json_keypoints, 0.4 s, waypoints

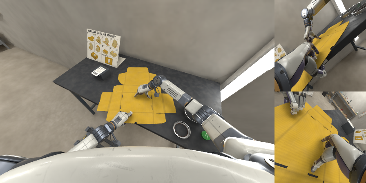R 534 -38 11, 1 2 -100, 8 100 2, 75, tips 15 -15 120, 15 106 124, 6 44 75, -10 40 67, -21 39 59. L 355 64 -8, 36 -31 -88, -66 58 -47, 29, tips 17 -16 107, 16 -77 108, 6 -44 74, -10 -40 66, -22 -39 60. Base. Head 0 54. Camera 118 1 648, 59 0 -80, 0 -100 0
{"right": {"points": [532.7, -40.4, 130.6, 530.7, -85.0, 9.5, 538.3, 9.8, 11.8], "thumb": [15.0, -15.2, 120.2], "index": [15.1, 105.9, 123.5], "middle": [5.9, 44.0, 74.7], "ring": [-10.1, 39.8, 66.8], "little": [-21.1, 38.7, 59.4]}, "left": {"points": [312.3, 101.8, 98.1, 338.7, 78.5, -19.2, 371.4, 49.8, 4.2], "thumb": [16.7, -16.0, 106.9], "index": [16.0, -77.2, 107.6], "middle": [6.4, -43.6, 74.3], "ring": [-10.1, -40.4, 66.2], "little": [-21.6, -39.5, 59.5]}, "base": [0.0, 0.0, 0.000], "head": [0.001, 0.938]}

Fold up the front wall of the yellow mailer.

{"right": {"points": [532.5, -44.7, 111.1, 529.5, -88.1, -10.2, 536.2, 5.4, -7.5], "thumb": [16.0, -15.6, 120.5], "index": [15.3, 104.6, 124.4], "middle": [5.9, 44.0, 74.6], "ring": [-10.2, 39.5, 67.2], "little": [-21.6, 38.5, 59.9]}, "left": {"points": [332.0, 101.2, 149.6, 358.8, 78.2, 32.3, 391.5, 50.1, 55.5], "thumb": [16.1, -16.5, 106.8], "index": [16.4, -77.6, 107.9], "middle": [6.4, -43.6, 74.1], "ring": [-10.2, -40.5, 66.0], "little": [-20.9, -39.3, 58.9]}, "base": [0.1, 0.1, 0.000], "head": [0.003, 0.937]}
